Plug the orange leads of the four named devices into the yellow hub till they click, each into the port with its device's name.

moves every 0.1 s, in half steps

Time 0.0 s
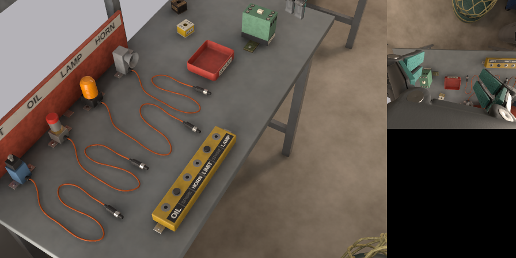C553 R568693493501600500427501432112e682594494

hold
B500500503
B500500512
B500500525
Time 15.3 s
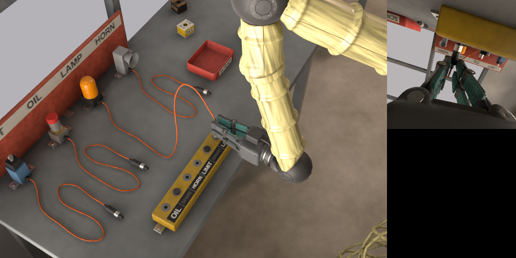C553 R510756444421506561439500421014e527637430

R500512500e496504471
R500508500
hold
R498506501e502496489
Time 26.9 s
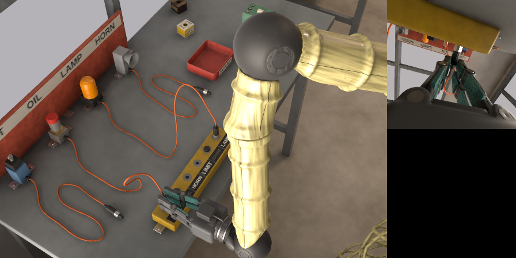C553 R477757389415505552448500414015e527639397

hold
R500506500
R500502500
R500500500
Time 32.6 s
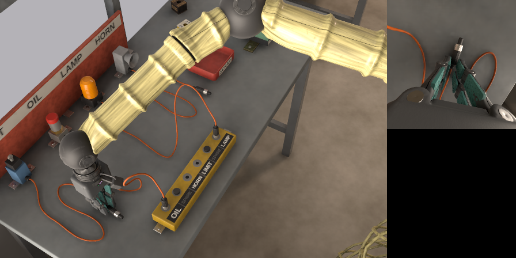C553 R432772396505600496441500419015e523672461

hold
R500500500
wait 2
R487492506
R476480514
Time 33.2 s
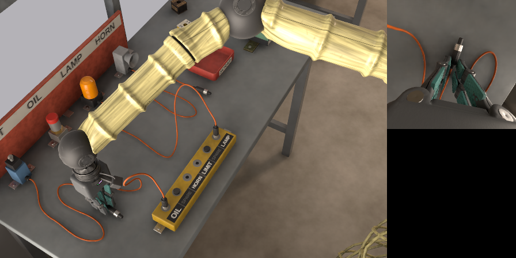C553 R431772396505600496441500419015e523672461

R465460523501500502500
R460440526505500507500
R465418520510500515500
R476404512515500521500
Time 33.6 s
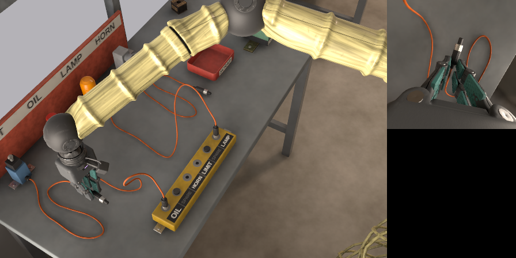C553 R423759401500600500441500419015e524667460

R489396505516498523500
R500396500516498523500e527412500
R506398498516500523500e533406499
R512400496516500523500
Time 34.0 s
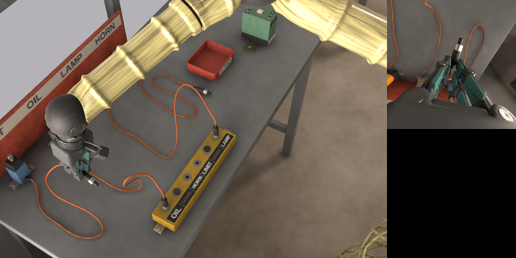C553 R422737402482598512442499418015e530648460

R526402502516498523500
R539408510517498525500
R557424519517500525500
R574442526516500523500
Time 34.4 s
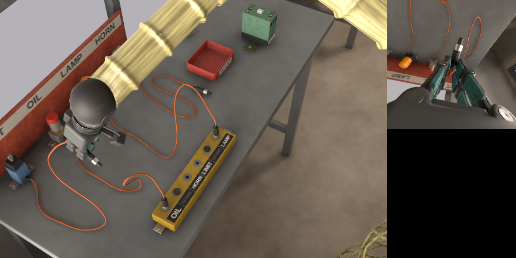C553 R431717404463590524443498418015e541628463

R586462528516498523500
R591476532516500523500
R592486530517500525500
R593490532519500523500
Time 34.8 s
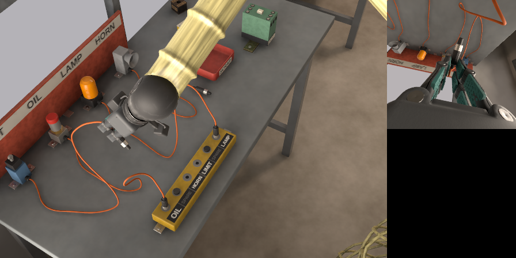C553 R450711411446578533445497417015e557612470

R595492531519500523500
R593492532518500522500
R593496532516500523500e544470511
R595502531517502525500e535478507
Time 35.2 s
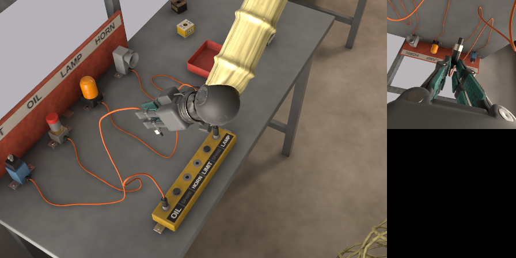C553 R472709419433561541446498416015e569603473

R590518530520502525500e514488495
R583538525520502525500e486500483
R568562516518502526500
R550580509518500526500
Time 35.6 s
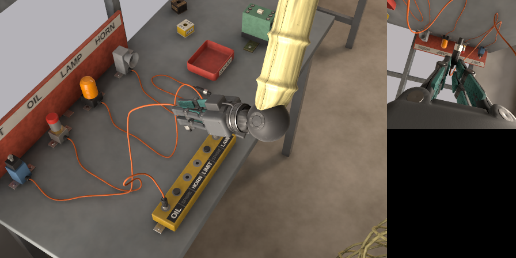C553 R490717424422541548446498416015e567603470

R532592500520500525500
R521598492520500525500e372592416
R515594487517500525500e378608417
R512586489516500523500e396606422
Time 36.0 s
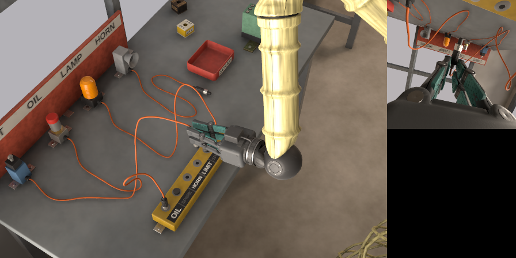C553 R496737423416518551448499415015e541621453

R510564493513500518500e427578417
R508542494508500511500e457542418
R505518497e483516451
R503506498
